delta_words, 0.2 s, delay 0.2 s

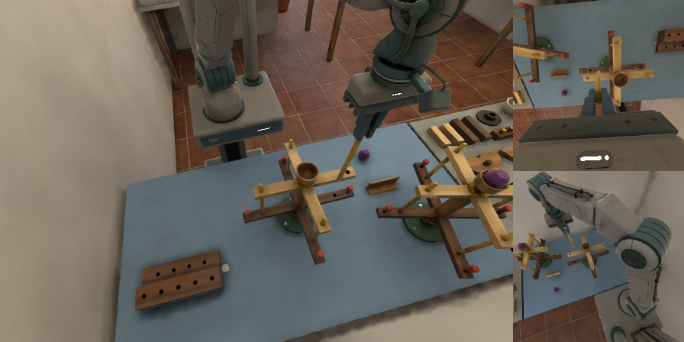R 192 344 302, -1 100 -2, -97 -1 -24, 11. Base. Camera 799, -4 84 54, 100 5 0

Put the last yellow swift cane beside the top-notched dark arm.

R right 37 down 15 away 31 tipaway 0 close 11 B500500500
